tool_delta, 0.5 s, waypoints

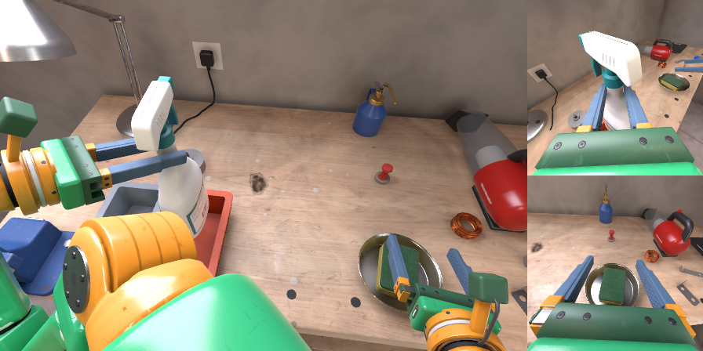R 248 413 181, 23 43 87, 97 0 -26, 80. L -131 284 274, 74 32 59, 62 1 -78, 30. Camera 557, 0 78 63, 100 0 0

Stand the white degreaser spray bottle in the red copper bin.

R500500499 L447503516498499500494
